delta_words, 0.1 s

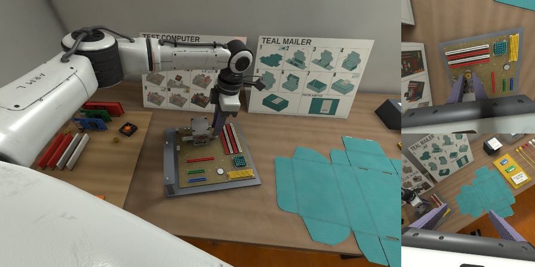R 320 138 110, 14 91 40, 71 19 -68, 128. L 56 454 403, -12 99 -1, 10 0 -99, 24. Base. Camera 527, 0 77 64, 100 0 0

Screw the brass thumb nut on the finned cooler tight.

R right 0 L up 1 tipaway 3 ccw 28 B500500500
